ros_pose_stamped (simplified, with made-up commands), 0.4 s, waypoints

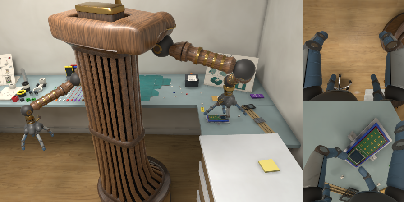R 461 -533 817, 0 0 -100, 88 48 0, 54, tips 0 -37 166, 143 0 160, 0 37 167, -143 0 160. L -334 622 662, 0 0 -100, 96 -27 0, 195, tips 0 110 179, 110 0 179, 0 -110 179, -110 0 179. Base. Camera -1053 -931 1866, 70 48 -52, 54 -84 -4
right_pose: {position: {x: 0.4614, y: -0.5334, z: 0.8173}, orientation: {x: 0.510, y: 0.860, z: 0.001, w: 0.000}}
right_gripper: {position: 0.0540}
right_thumb: {thumb_x: 0.0000, thumb_y: -0.0367, thumb_z: 0.1664}
right_index: {index_x: 0.1434, index_y: 0.0000, index_z: 0.1598}
right_middle: {middle_x: -0.0002, middle_y: 0.0369, middle_z: 0.1672}
right_ring: {ring_x: -0.1431, ring_y: 0.0000, ring_z: 0.1599}
left_pose: {position: {x: -0.3340, y: 0.6218, z: 0.6620}, orientation: {x: 0.797, y: 0.604, z: 0.002, w: 0.001}}
left_gripper: {position: 0.1954}
left_thumb: {thumb_x: 0.0000, thumb_y: 0.1097, thumb_z: 0.1788}
left_index: {index_x: 0.1098, index_y: 0.0000, index_z: 0.1788}
left_middle: {middle_x: 0.0000, middle_y: -0.1098, middle_z: 0.1788}
left_ring: {ring_x: -0.1098, ring_y: 0.0000, ring_z: 0.1788}
base: {forward: 0.0000, left: 0.0000, turn_left: 0.000}

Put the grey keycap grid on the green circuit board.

right_pose: {position: {x: 0.5277, y: -0.6794, z: 0.8189}, orientation: {x: 0.427, y: 0.904, z: 0.000, w: 0.000}}
right_gripper: {position: 0.0544}
right_thumb: {thumb_x: 0.0000, thumb_y: -0.0376, thumb_z: 0.1673}
right_index: {index_x: 0.1451, index_y: 0.0000, index_z: 0.1579}
right_middle: {middle_x: -0.0002, middle_y: 0.0374, middle_z: 0.1675}
right_ring: {ring_x: -0.1451, ring_y: 0.0000, ring_z: 0.1578}
left_pose: {position: {x: -0.3337, y: 0.6213, z: 0.6627}, orientation: {x: 0.797, y: 0.604, z: 0.001, w: 0.000}}
